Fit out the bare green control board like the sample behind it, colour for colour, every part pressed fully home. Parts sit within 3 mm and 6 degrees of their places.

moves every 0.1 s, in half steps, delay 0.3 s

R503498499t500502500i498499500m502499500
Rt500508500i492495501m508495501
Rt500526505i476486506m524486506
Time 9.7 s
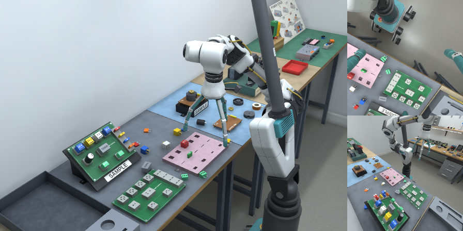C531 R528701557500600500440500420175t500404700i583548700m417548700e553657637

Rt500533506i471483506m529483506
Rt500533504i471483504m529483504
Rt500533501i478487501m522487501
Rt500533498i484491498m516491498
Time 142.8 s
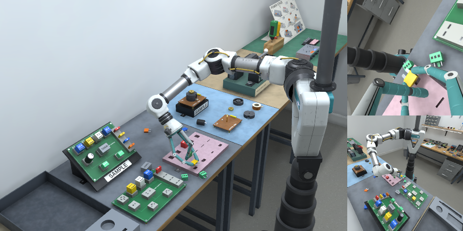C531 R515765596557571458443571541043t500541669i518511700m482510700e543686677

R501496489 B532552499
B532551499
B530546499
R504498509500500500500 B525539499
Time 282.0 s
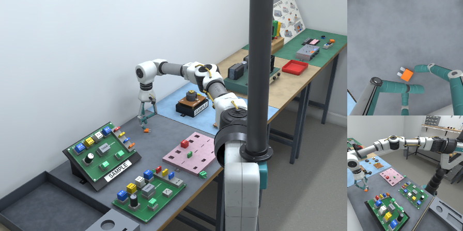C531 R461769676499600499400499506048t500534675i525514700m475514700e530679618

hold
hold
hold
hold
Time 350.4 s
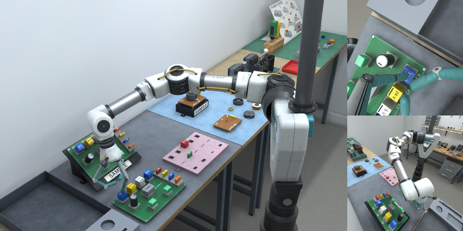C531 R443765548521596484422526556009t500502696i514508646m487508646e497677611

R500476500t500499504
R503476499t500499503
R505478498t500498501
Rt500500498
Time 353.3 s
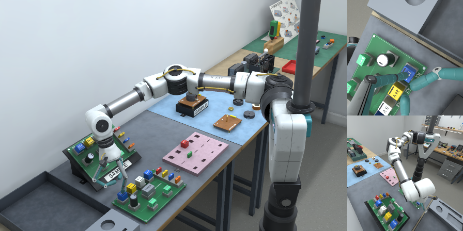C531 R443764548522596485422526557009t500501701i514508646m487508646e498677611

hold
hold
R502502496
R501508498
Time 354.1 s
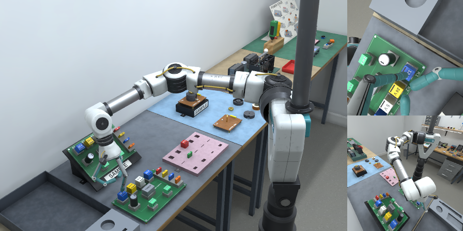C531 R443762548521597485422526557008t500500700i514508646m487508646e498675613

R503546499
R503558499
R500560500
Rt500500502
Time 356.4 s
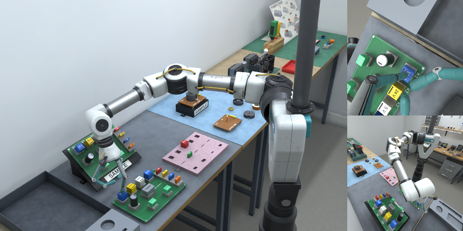C531 R442763548521596484422526557008t500500702i514508646m487508646e498676612

R503450499
R503464499
R503478499
hold
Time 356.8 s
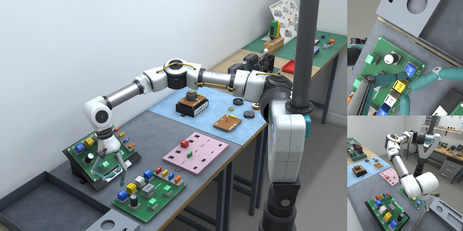C531 R443753548521597484422526557008t500500700i514508646m487508646e498671613

hold
hold
R504498497i500500501m499500501
Rt500486504i505503515m494503515
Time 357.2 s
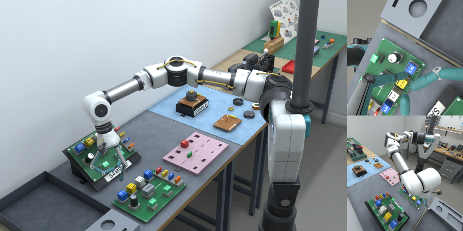C531 R443749548521597484422526557008t500500699i514508646m487508646e499668614

Rt500455509i525514541m475514541
Rt500427504i551530549m449530549
Rt500427494i559534531m442534531
Rt500454491
Ri516509500m484509500
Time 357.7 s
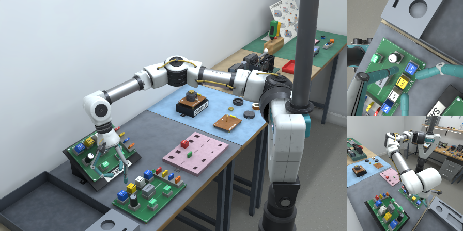C531 R443748548521596484422526557060t500465708i532518680m468518680e499668614

hold
Ri501501500
Rt500503499i497498499m502499499
Rt500511502i489494503m510494503
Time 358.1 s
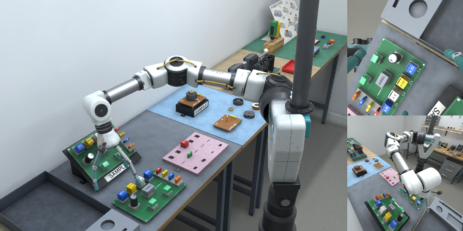C531 R443748548521596484422526557175t500404699i584548699m416548699e499668614

Rt500522506i481489506m519489506
Rt500522505i481489505m519489505
Rt500522504i480489504m520489504
Rt500522502i480489502m520489502
Rt500522501i480489501m520489501
Rt500522500i484491500m516491500
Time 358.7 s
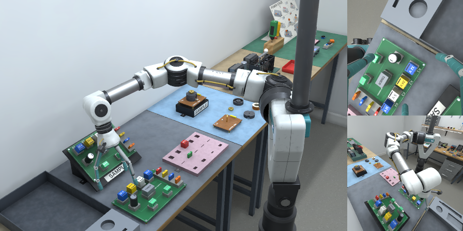C531 R443749548521596484422526557130t500429705i562536705m437536705e499668614

Rt500522499i488493499m511493499
Rt500522497i492495498m508495498
Rt500522496i494496498m506496498
Rt500521495i495497497m506496497
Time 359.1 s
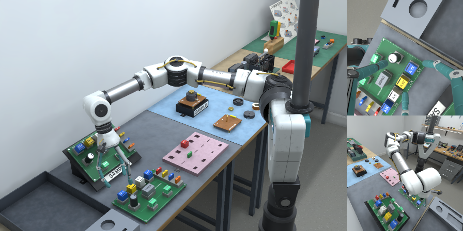C531 R443749548521596484422526557079t500456706i540523706m459524706e499668614

Rt500521494i495497497m506496497
Rt500520493i494497497m506497497
R503498499502500501500t500520491i495497497m505497497
R507500495510500512500t500519490
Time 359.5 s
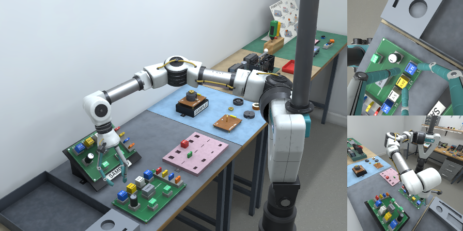C531 R443749548521596484422526557043t500486702i530517703m469518704e499668614

R511502492517500524500t500519489e507462508
R518508487528500538500t500518489e513438506
R521512484534502548500t500517488
R522520482539502553500t500513488
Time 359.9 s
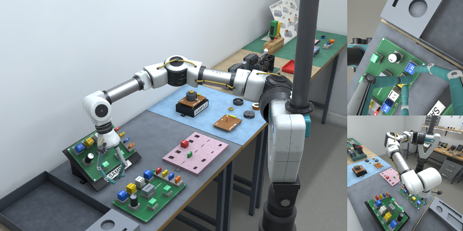C531 R443749548520597486422524557032t500514690i523513699m476513700e499668614

R522526482539502553500t500508491
R520532483536500549500t500504495
R519536485531500542500
R512538488524500532500
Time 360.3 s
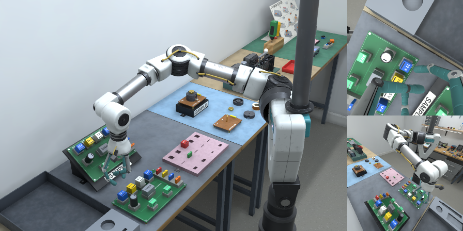C531 R444752547489599508420486559048t500538672i523513699m477513699e500653610

R510538494516502521500
R506526496510500512500
hold
hold
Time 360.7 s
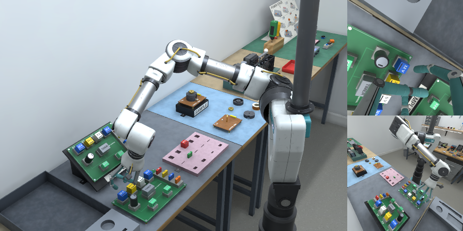C531 R445757546467591524427459554050t500541669i523513699m477513699e500648601

hold
R501512498499502502500
R501526498
R502536496
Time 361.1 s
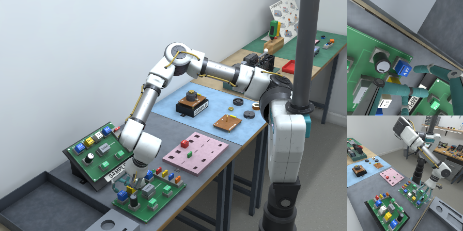C531 R446761546463588528429453552050t500541669i523513699m477513699e499649597

R502534496
R504528497
R503520499
hold
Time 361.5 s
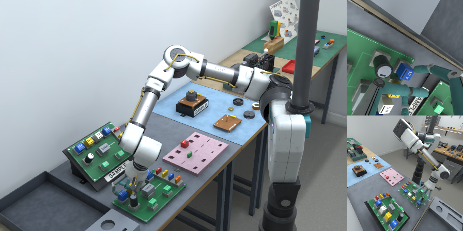C531 R445765546462588528430453553050t500541669i523513699m477513699e498651596

hold
hold
Ri490494500m510495500
Ri492495502m509495502
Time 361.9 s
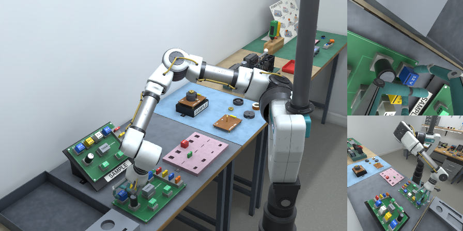C531 R445769546462588528430453553050t500541669i523513699m477513699e497654595

Ri491495501m509495501
Ri490496501m510495500
Ri488496500m513494499
Ri488496499
hold
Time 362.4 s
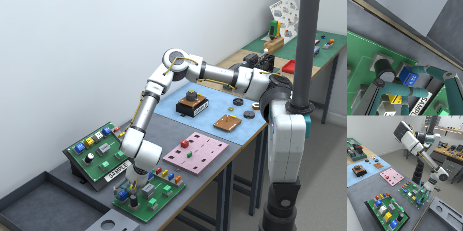C531 R445769546462588528430453553043t500541669i519510702m482510702e497653595

Rm512496497
hold
hold
hold
R501500498
R501498498
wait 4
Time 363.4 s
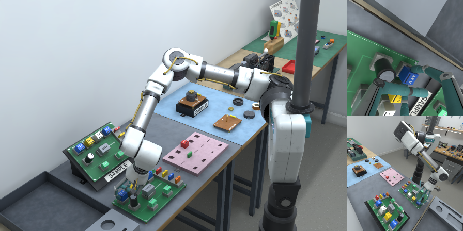C531 R445768546462588528430453553041t500541669i519509704m483508704e497653595

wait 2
R503496499
R501494498
R501492498
R502490496
R504490497
R504488497
hold
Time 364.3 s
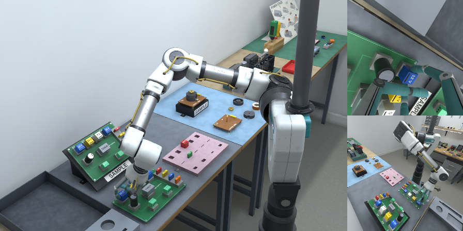C531 R445768547462588528430453553041t500541669i519508704m483508704e497653595

hold
hold
hold
hold
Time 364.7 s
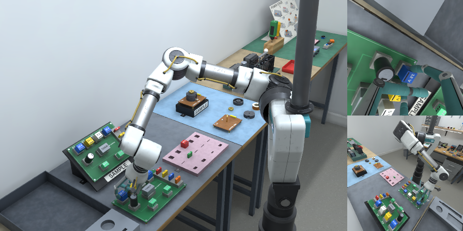C531 R445767547462588528430453553040t500541669i519507704m483507704e497652596

Ri507504500m489507500
Ri511506500
Ri512507500m489506499
Ri503503498m496503498
Ri496500497m501501498
Ri494499497m503501498
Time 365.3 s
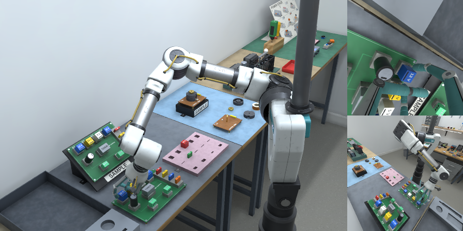C531 R445766546462588528430453553054t500541669i527512704m474513703e498652596

Ri496500498
hold
Rm501500499
Ri500500499
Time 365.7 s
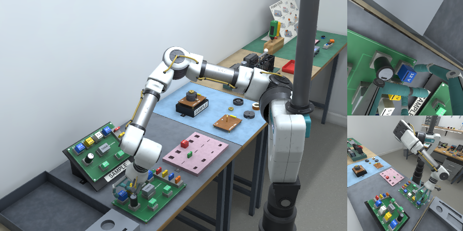C531 R445766546462588528430453553051t500541669i523513699m475514700e498652596

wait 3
R501472498
R503444499497500496500
R505414498489500486500
R513404502480500472500
R514406503471500459500
R516420504464500451500
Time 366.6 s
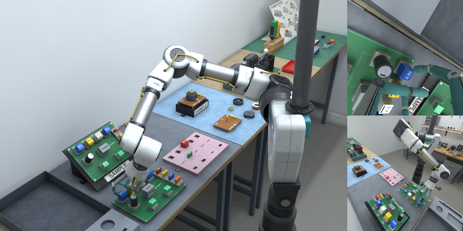C531 R445763546462588528429453553051t500541669i523513699m475514700e498650597

R516432504460500446500
R516440504458500446500e506546559
R516448504461500449500e503548544
R517456502467500454500
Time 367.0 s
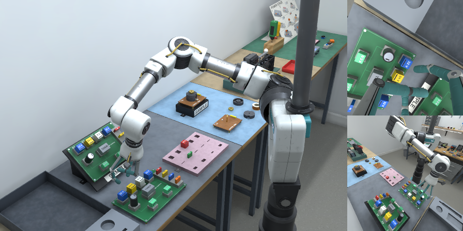C531 R450746546486599510421483559051t500541669i523513699m475514700e502650614

R515466501472500462500
R511474501479500470500
R507484499487500482500
hold
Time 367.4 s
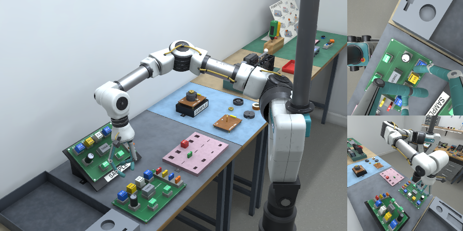C531 R454738545514598489421517559051t500541669i523513699m475514700e503656620

hold
hold
hold
Rt500470520i492496500m509495500
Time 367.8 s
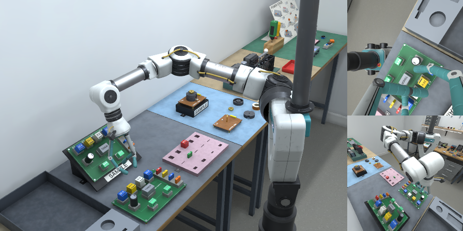C531 R456735545527594479425534557051t500541669i523513699m475514700e502660621

Rt500443527i497499500m504498500
Rt500442523i504503500m497502500
Ri512507500m489506500
Rt500473503i514508500m486508500
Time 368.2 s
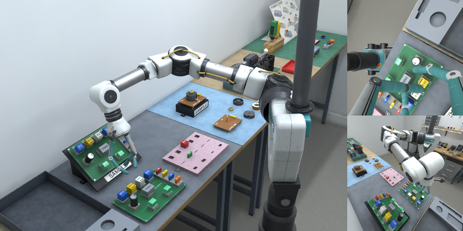C531 R456735545527594479425534557031t500521684i519511699m480512700e502661621

Rt500477501i515508500m485508500
Rt500478500i515508500m485509500
Rt500483500i515508500m485509500
Rt500484500i515509500m485509500
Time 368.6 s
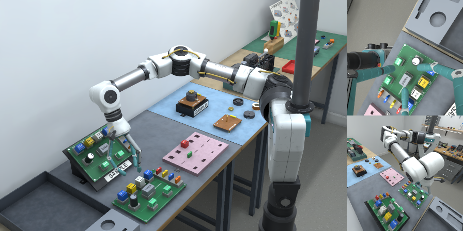C531 R456735545527594479425534557061t500465700i532519700m468519700e502661621

Rt500484500i515509500m486508500
Rt500484500i514509500m486508500
Rt500484500i514508500m486508500
Rt500484500i514508500m485508500
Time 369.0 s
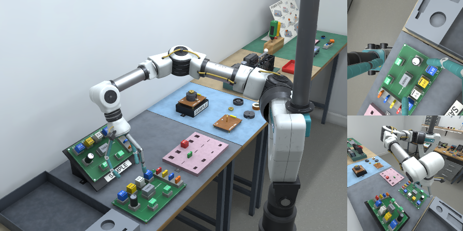C531 R456735545527594479425534557108t500440700i552530700m448530700e502660621

Rt500486500i515508499m485508499
Rt500485500i514508500m487507500
Rm491506500
Rt500494500i504502500m496503500
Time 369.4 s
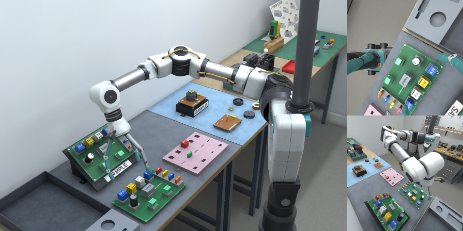C531 R456735545527594479425534557158t500415700i574543700m426543700e502660621

hold
hold
hold
hold
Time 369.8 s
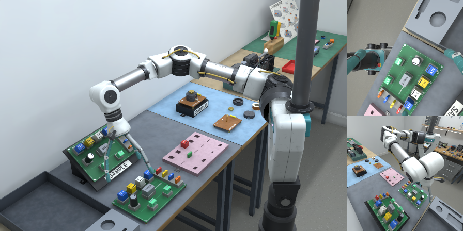C531 R456735545527594479425534557175t500404700i583548700m417548700e502661621

hold
hold
hold
hold
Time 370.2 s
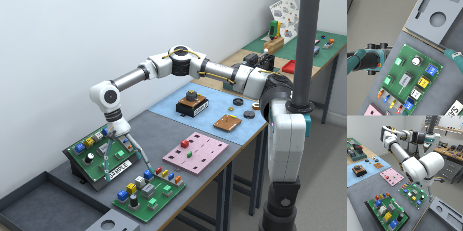C531 R456735545527594479425534557175t500404700i583548700m417548700e502661621

done
